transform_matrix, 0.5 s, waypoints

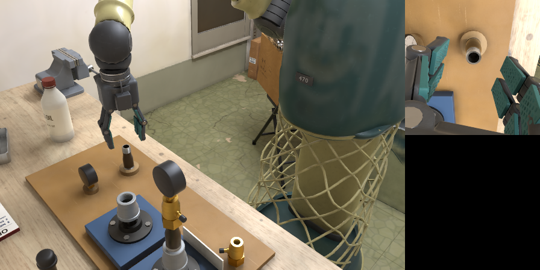R 733 -142 126, 0 0 -100, -97 26 0, 65. Base. Camera 1080 528 620, -55 -62 -56, -74 67 0
matrix: -0.262 -0.965 0.001 0.733 -0.965 0.262 -0.005 -0.142 0.004 -0.002 -1.000 0.126; gripper: 0.065
base: 0.000 0.000 0.000

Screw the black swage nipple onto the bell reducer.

matrix: -0.261 -0.965 0.001 0.730 -0.965 0.261 -0.004 -0.143 0.003 -0.002 -1.000 0.050
